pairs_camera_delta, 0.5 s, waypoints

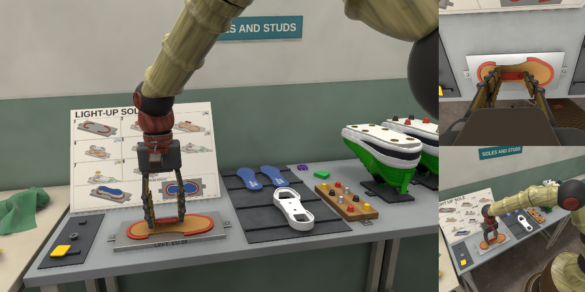R -127 164 688, 3 96 29, 99 -8 14, 55. Base. Camera 1202, -4 -95 -30

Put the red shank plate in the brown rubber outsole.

position x=+0 y=+8 z=+2 grip=-3
